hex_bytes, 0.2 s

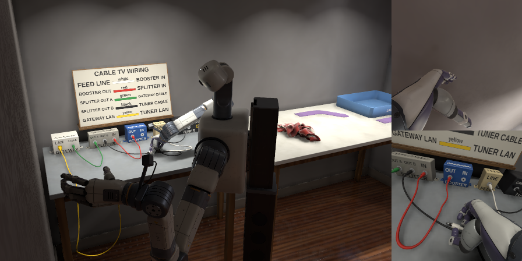R -253 847 1874, -45 89 -9, -21 -1 98, 11, tips 18 28 106, 17 66 108, 7 44 74, -10 40 66, -21 39 60. L -296 464 885, -63 -1 78, 77 9 63, 96, tips 15 12 123, 21 -106 124, 4 -106 125, -13 -107 122, -28 -104 102. Base. Camera 849, 0 36 93, 100 0 0

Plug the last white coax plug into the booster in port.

7F08877FA7B07FF89EE09800800800800800800800800800800800800800800800800800800800800800000800800800800800800800800800800800800800800800800800800
